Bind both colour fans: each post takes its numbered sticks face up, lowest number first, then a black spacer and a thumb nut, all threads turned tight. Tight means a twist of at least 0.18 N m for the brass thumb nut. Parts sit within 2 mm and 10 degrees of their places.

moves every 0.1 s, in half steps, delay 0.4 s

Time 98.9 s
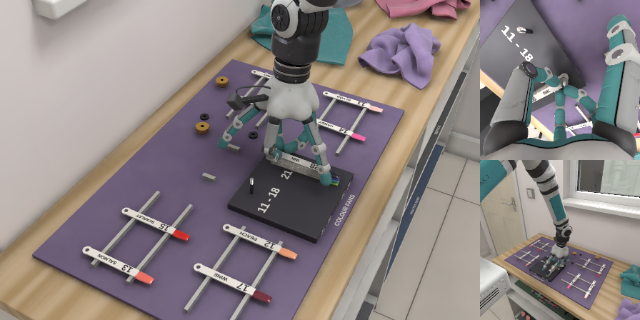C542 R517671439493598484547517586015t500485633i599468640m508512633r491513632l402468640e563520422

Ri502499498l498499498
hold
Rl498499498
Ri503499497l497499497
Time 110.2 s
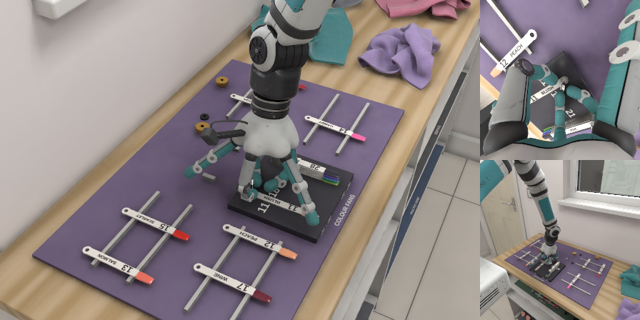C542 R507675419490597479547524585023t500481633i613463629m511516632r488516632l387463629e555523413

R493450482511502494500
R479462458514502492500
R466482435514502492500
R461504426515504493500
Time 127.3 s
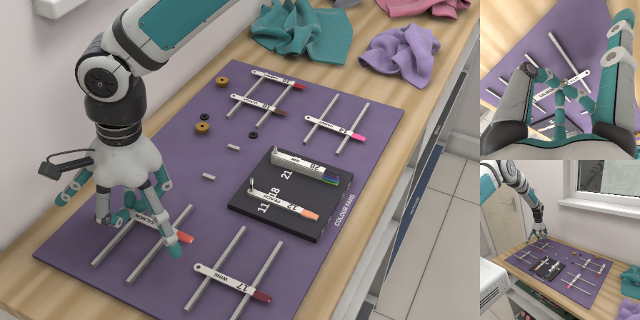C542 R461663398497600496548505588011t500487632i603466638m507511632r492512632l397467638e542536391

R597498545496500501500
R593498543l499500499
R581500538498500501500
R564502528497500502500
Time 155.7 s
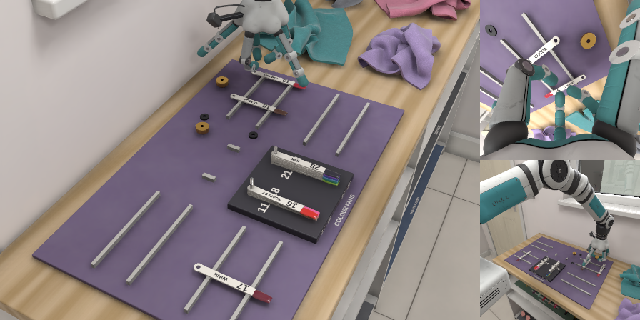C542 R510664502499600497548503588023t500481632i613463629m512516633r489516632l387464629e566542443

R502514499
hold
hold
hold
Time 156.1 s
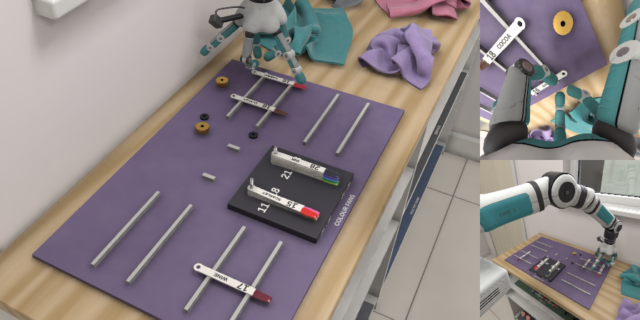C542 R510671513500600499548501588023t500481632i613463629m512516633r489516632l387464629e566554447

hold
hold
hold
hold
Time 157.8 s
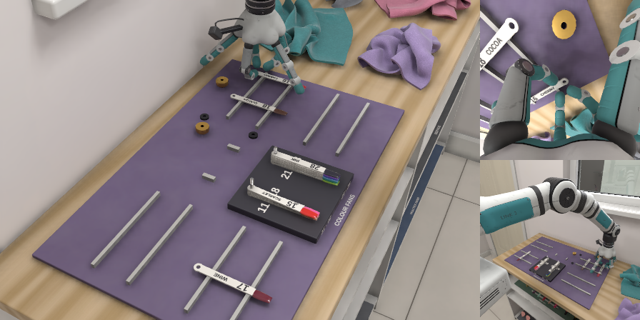C542 R510677512500600500548500588023t500481632i613463629m512516633r489516632l387464629e565558447

hold
Rt500501500m499499500r500501502
Rt500505500m497496500r502498502
hold
R500502497t500505500m497496500r502497501
Rt500505500m497496500r502497501
Rt500505500m497496500r502497501
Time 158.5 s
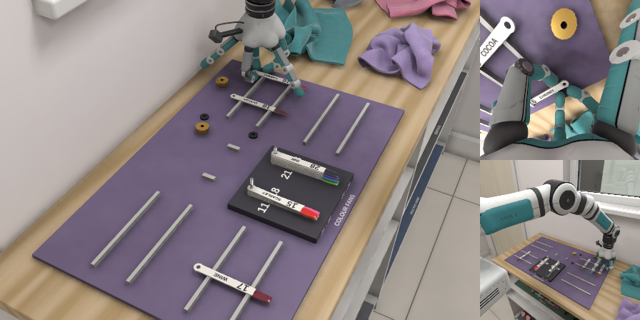C542 R510678512500600500548500588022t500481632i613463629m512516633r489515631l387464629e565559448

Rt500501499m499499499r499501501
Rt500502497i498501501m499497496r500499499l503501502
Ri496502504l506502505
R502496496t500503498i494502505m498496497r501498500l506502505
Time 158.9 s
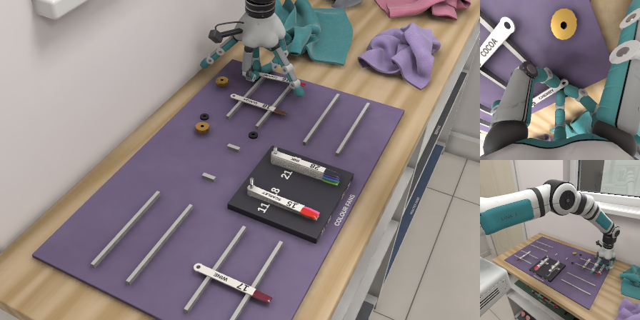C542 R510678512500600500548500588013t500487633i613463629m508512633r491512631l387464629e565559448

R502486496i494502505l505501504
R502462496i494502505l505502504
R501440492498500501500i494502505m499497499l505502504
R501434469497500502500m500498499l505502504
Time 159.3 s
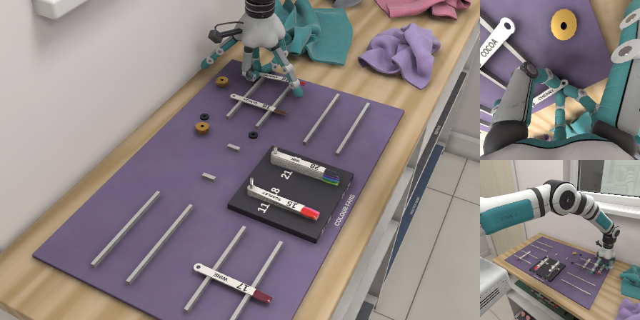C542 R510678512500600500548500588012t500487632i611464631m508512633r491513631l390464631e565559448

R501442443i499500501r500498499
R498462417497500500500i502499498
R497480400496500501500i504499497
R496494393l499500500
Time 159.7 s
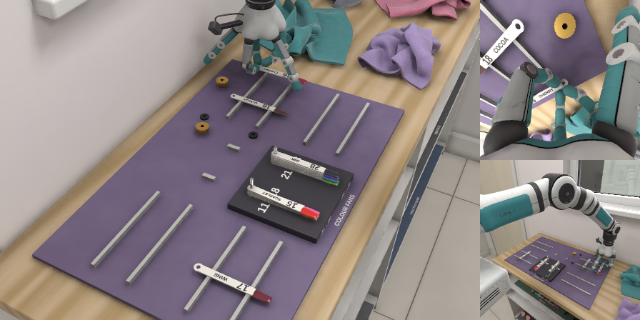C542 R510672511500600500548500588011t500487633i604466637m507511633r492512632l396466636e566553447

R498496394497500502500
R498498392496500501500
R498498392496500501500r500498498l498499498
R496498393496500501500l497498497
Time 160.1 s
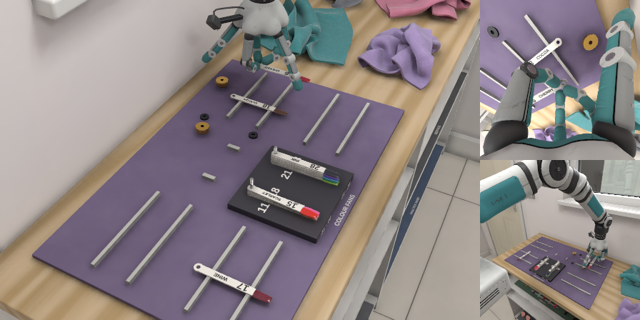C542 R509663495499600498548503588011t500487633i603467638m507511633r492512632l399468639e566537440

R498498394
R498498394497500502500m501498500l501500500
R498498392495500504500
R499498393
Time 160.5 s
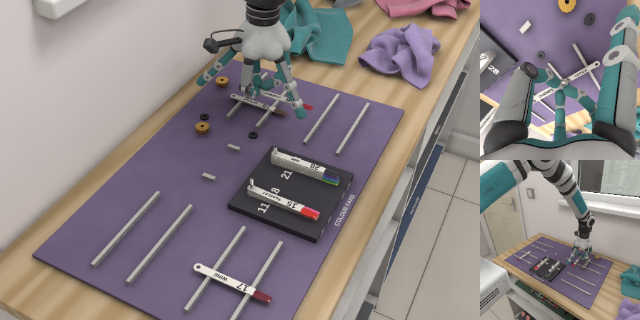C542 R508663472498600496548505588011t500487633i606466636m507511633r492512632l398467639e564527430

R498498394496502501500
R497500397496502501500
R498500404496500501500
R498500424496500501500
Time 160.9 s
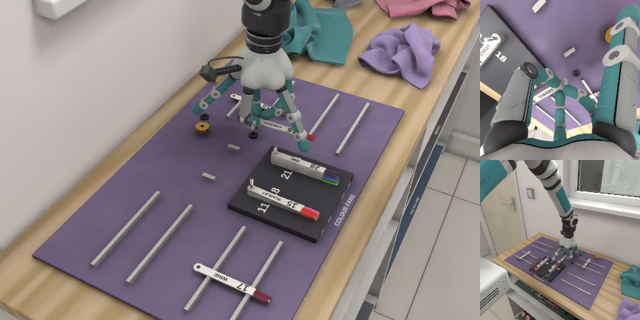C542 R507663450496600494548507587011t500487633i606466635m507511633r492512631l398466637e562520420

R500502446497500502500
R502506468497500502500
R503508485
R502506496
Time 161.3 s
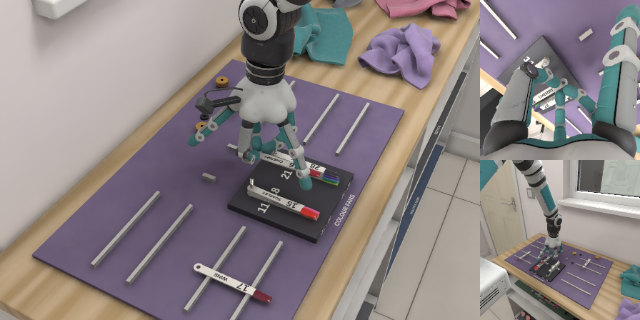C542 R507663428495600492549510587011t500487633i606466635m508511633r492512631l398467638e560515410

hold
hold
R503498500
hold
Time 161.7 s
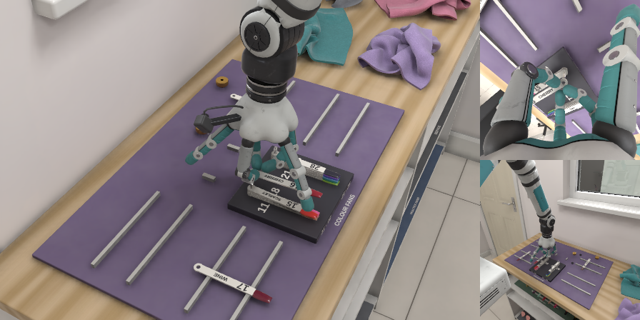C542 R507665419494599490549511587011t500487633i606466635m508511633r492512631l398467638e559515406

hold
hold
R502498503
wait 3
R503506500497500505500
R501512502495502509500
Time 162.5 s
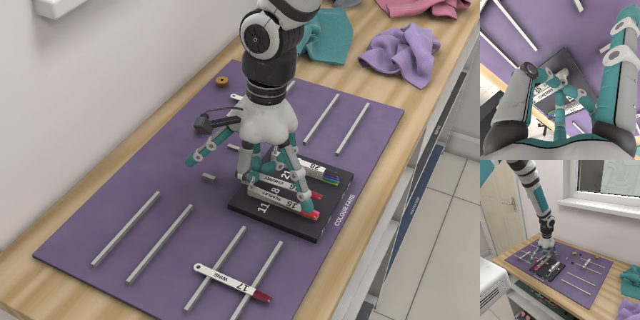C542 R507665419494599490549512587011t500487633i606466635m508511633r492512631l398467638e559515406

R502512503496502508500
R502506503
R503506500
R503506500
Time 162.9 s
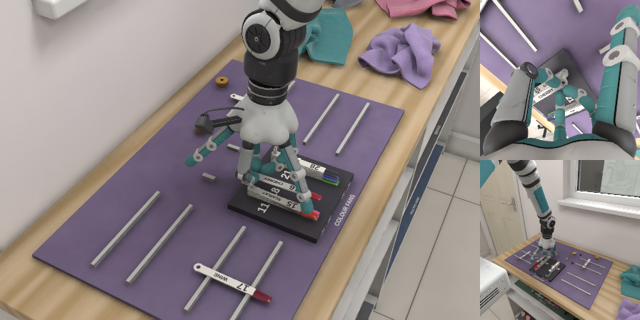C542 R507667419491599488549515586011t500487633i606466635m508511633r492512631l398467638e559516408

hold
R501500502
hold
hold
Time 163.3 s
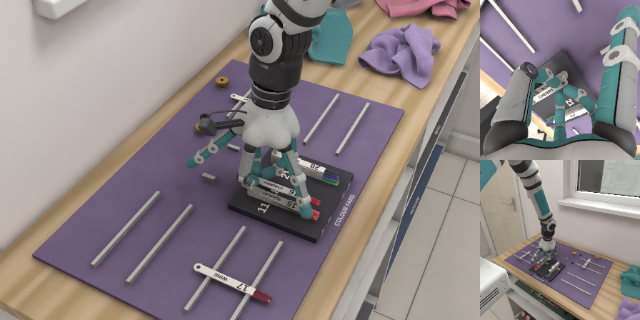C542 R506668419490599487549516586011t500487633i606466635m508511633r492512631l398467638e558517408

hold
R503510500
R503518500
R503518500
R503508500
R503502500
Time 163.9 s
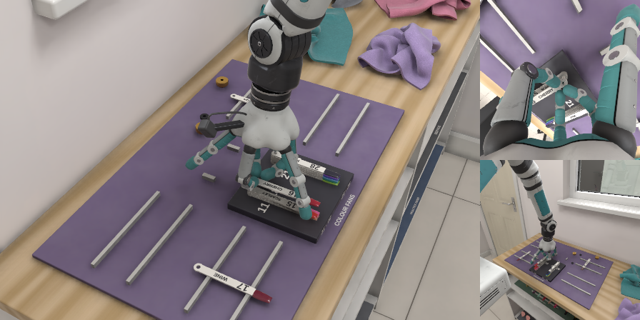C542 R506669420490599487549516586011t500487633i606466635m508511633r492512631l398467638e558517409

R503500500
hold
hold
hold
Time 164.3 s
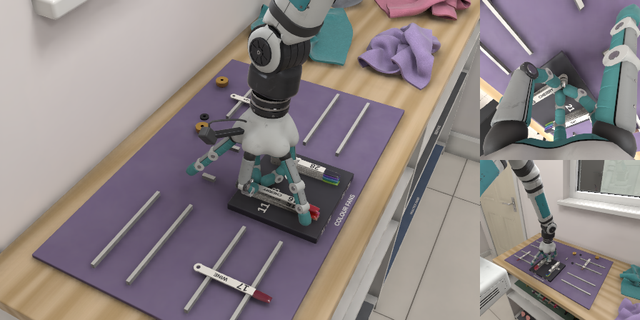C542 R506672420490599487549516586011t500487633i606466635m508511633r492512631l398467638e556520409

Rt500502499m501499500r500498500
Rt500501500m500499500r500499500
Rt500499500m500501500r500501500
Rm501501500r499501500
Rt500498500
Rt500497500i502499499m502503500r498503500l497499498
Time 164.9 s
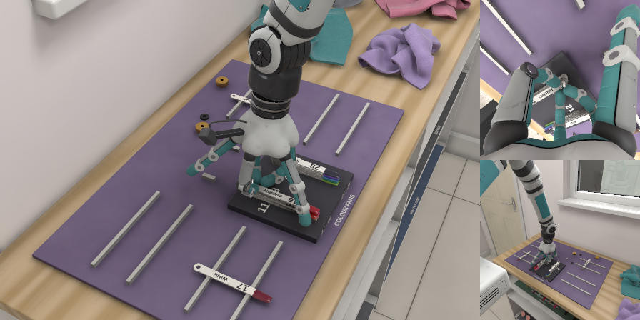C542 R506672420490599487549516586011t500487633i606466635m508511633r492512632l398467638e556520409

Rt500495500i504499496m503504500r497505501l493498495
Ri505498496r497504501l492498494
Rr498501501l493498494
Rr500499500l495498496
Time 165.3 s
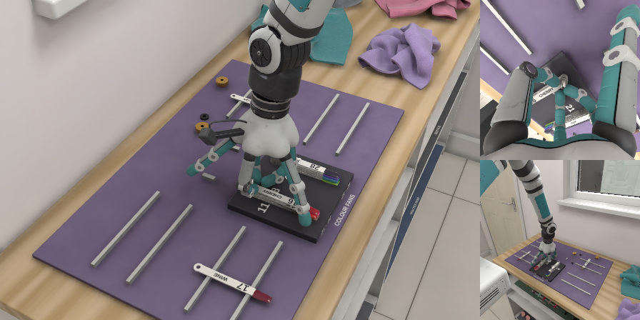C542 R506672420490599487549516586014t500485633i606466635m508512633r491513632l398467638e556520409

Ri504499497
hold
hold
R503478500
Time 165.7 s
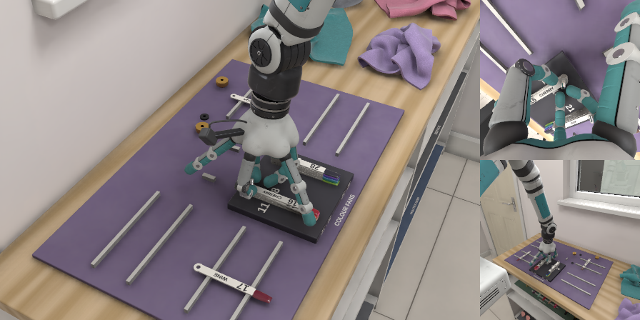C542 R506672420490599487549516586023t500481633i610464632m511515633r488516633l390464632e556520409

R500458497i502499498
R491454482502500499500i502499498l500500499
R479464458505500496500
R463478432508498494500l499500499
